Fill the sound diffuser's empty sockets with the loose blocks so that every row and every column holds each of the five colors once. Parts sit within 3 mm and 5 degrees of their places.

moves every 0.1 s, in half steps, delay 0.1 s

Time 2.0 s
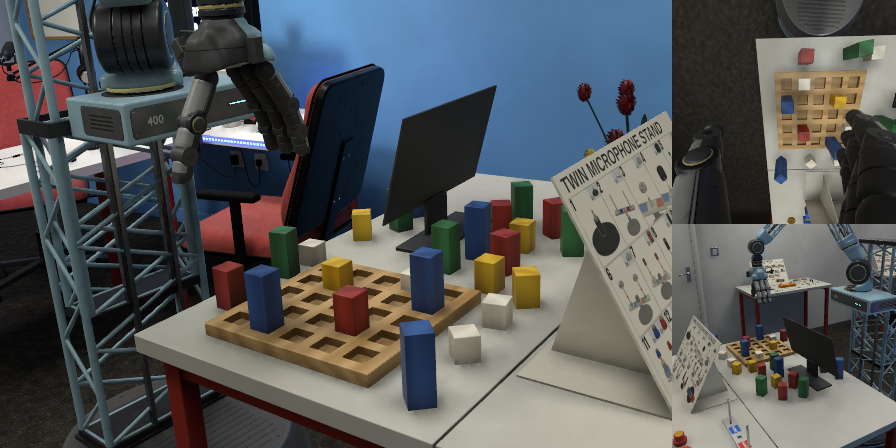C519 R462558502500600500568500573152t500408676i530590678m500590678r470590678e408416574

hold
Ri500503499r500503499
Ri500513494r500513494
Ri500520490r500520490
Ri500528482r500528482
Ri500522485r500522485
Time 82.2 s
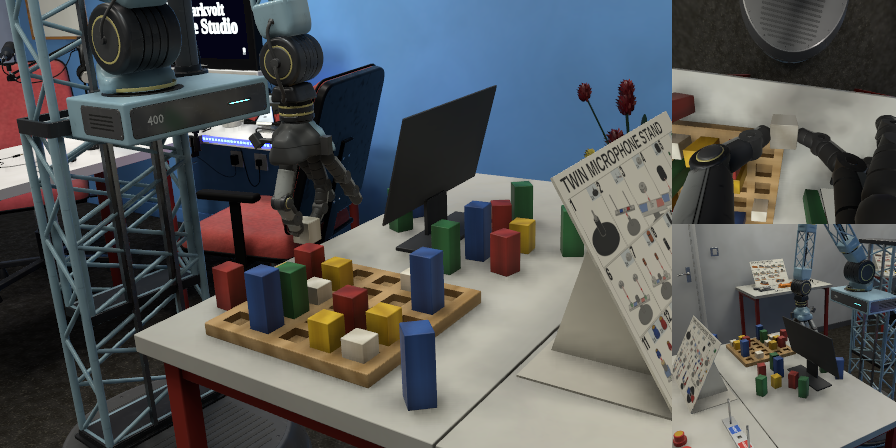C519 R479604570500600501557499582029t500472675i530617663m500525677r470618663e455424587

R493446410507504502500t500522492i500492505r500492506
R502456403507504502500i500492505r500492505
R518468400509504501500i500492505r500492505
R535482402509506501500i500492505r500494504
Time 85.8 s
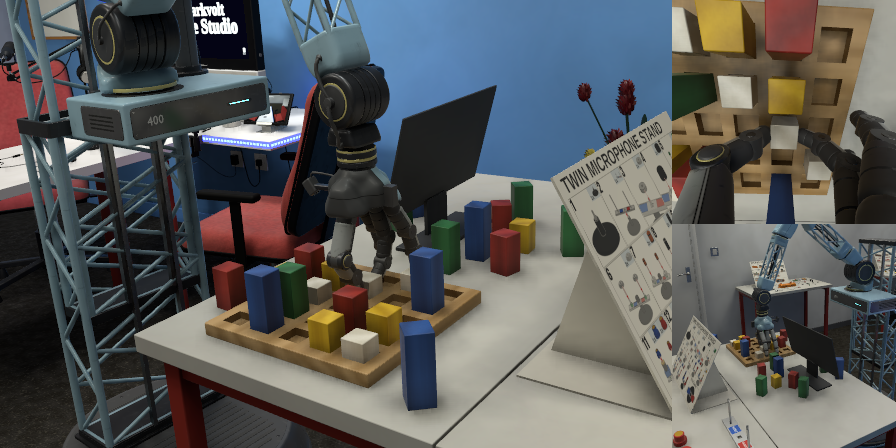C519 R503616526501600500563499578029t500473675i530595676m500525677r470594676e463444563

hold
hold
R501502502
hold
hold
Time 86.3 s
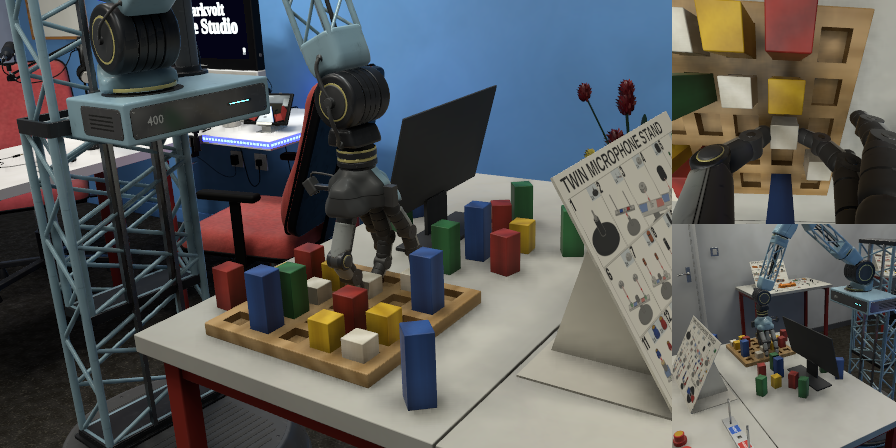C519 R503616526501600500563499578031t500472675i530595676m500526678r470594676e463444563

Rt500517494m500474490
Rt500506498m500491497
Rt500499500m500500501
Rm500501500
hold
Rt500500499m500501500
Rt500498500m500503500
Rt500495500i500510495m500506500r500510495
Rt500494501i500519489m500505500r500517491
Ri500520488r500517491
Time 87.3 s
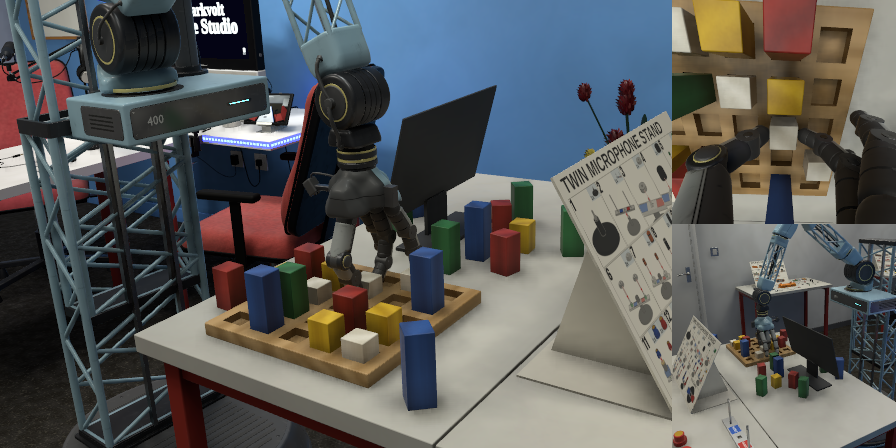C519 R503616526501600500563499578038t500468675i530596676m500529678r470596675e463444563

R498496501t500498500i500519487r500516490
R498478501i500513490r500514490
R502456499t500499500i500508494m500502500r500511491
R514432491t500498500i500505496m500503500r500507494
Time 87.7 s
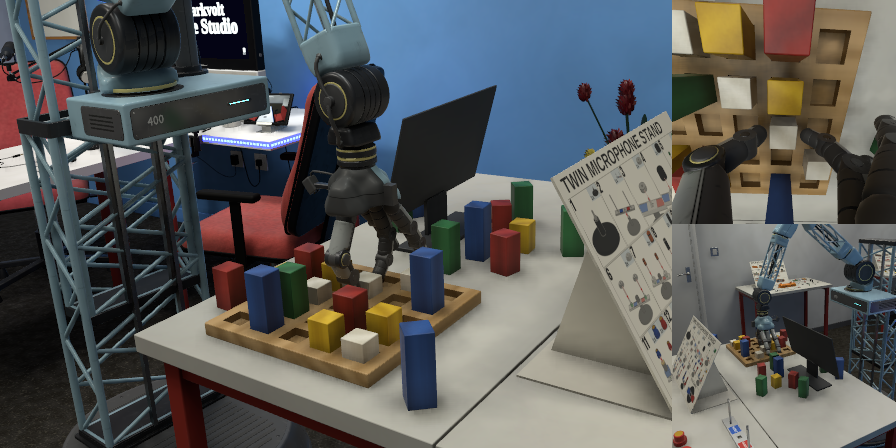C519 R503615526501600500563499578045t500465676i530619661m500532678r470617663e462443564

R528418483501500502500
R549418470r500502498
R570430462503498503500
R586444459504498505500r500501499e528516504
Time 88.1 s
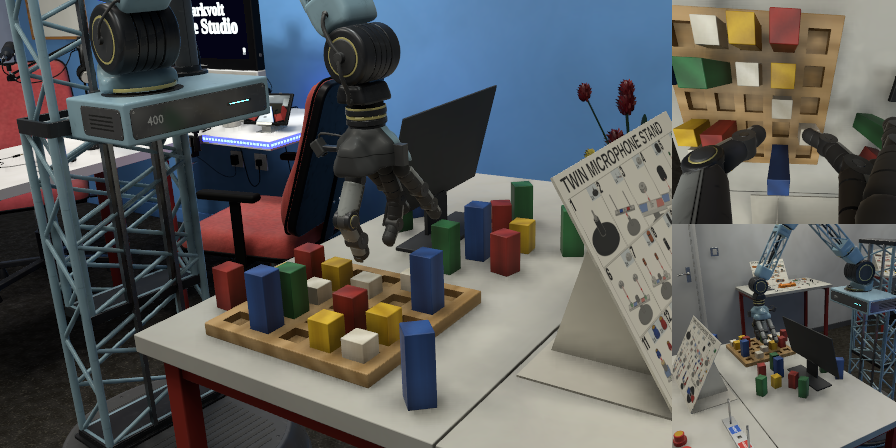C519 R509598523501600500563500578049t500463676i530624657m500535678r470624658e458436570

R595454463504498505500e542528502
R602460479504498505500
R600466499504498507500
R590474533505496509500
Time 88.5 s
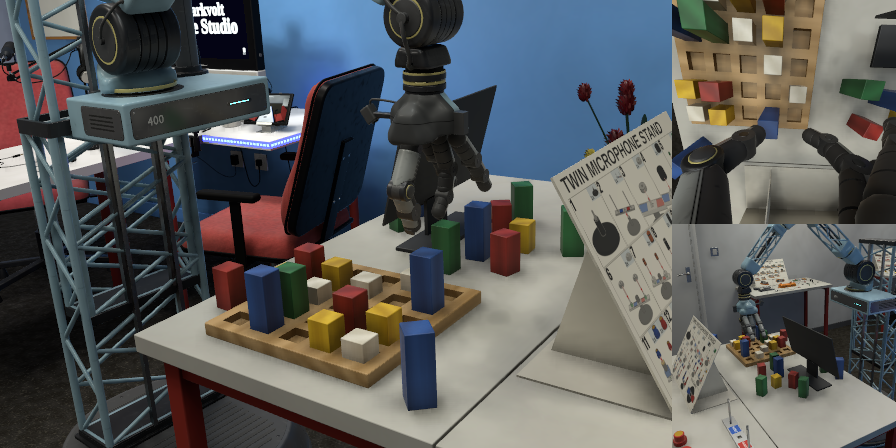C519 R528588516497600503561499579049t500463676i530624657m500535678r470625657e465440570

R574484565507496508500
R551492591506496506500
R532500603506496506500
R521508611504496507500
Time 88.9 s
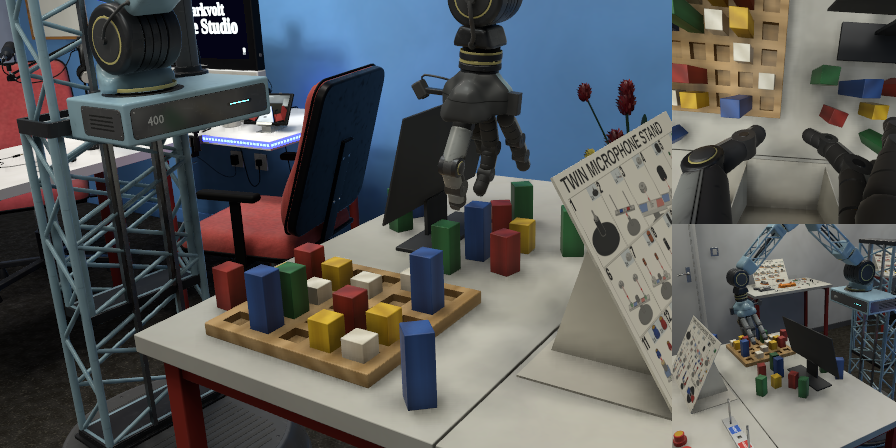C519 R544584528491599507559500580049t500463676i530624657m500535678r470625657e474444575

R517512610504498507500
R516518608507498508500
R519522603507498508500
R527532590506496506500e539520532
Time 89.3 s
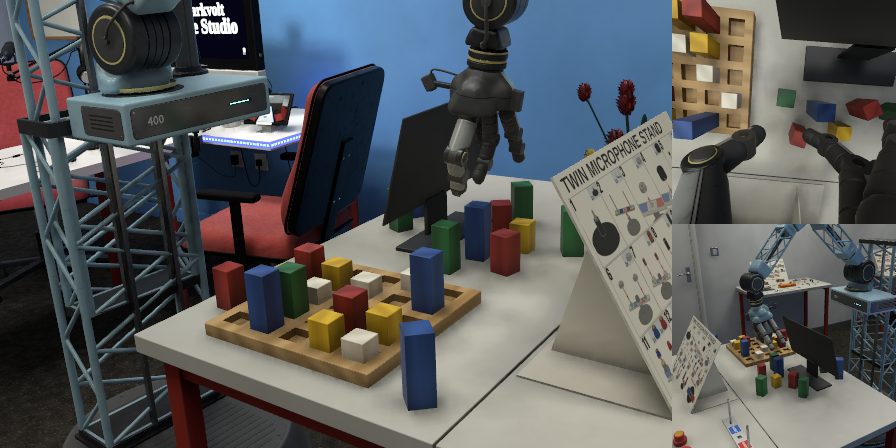C519 R548586552485598510558500582049t500463676i530624657m500535678r470625657e479443584

R533538574506496506500
R527538546504498505500
R517532520
R506516506
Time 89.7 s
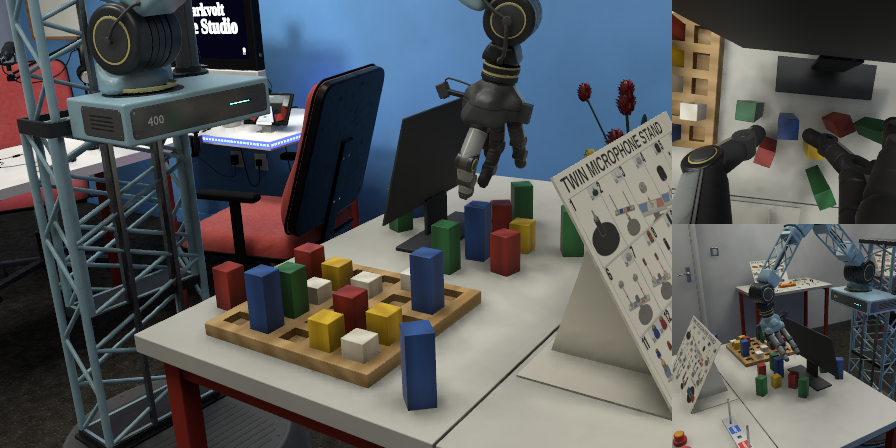C519 R554594568480597513556500583049t500463676i530624657m500535678r470625657e487448589

R502504501
hold
hold
hold
hold
